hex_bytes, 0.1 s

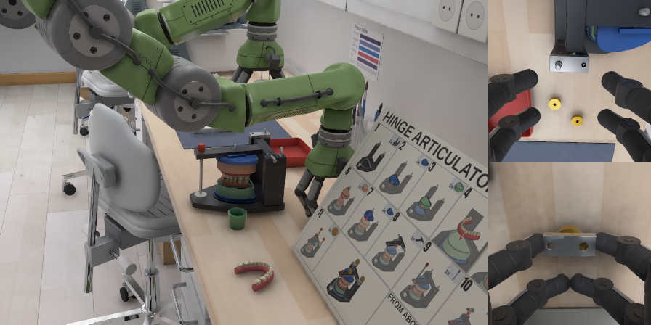R 179 522 940, 0 100 0, 96 0 28, 36, tips 19 -26 146, 18 27 147, -18 8 141, -18 -8 141. L 43 372 1110, 0 100 0, -96 0 -27, 51, tips 18 33 147, 18 -34 147, -18 -34 147, -18 34 146. Base. Camera 1396, 2 41 91, 100 -4 0

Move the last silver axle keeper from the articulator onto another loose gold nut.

800800800800800800D498008008008008008008008008008008008008057FC892800800800963800800800800800800800800800800800800800800800
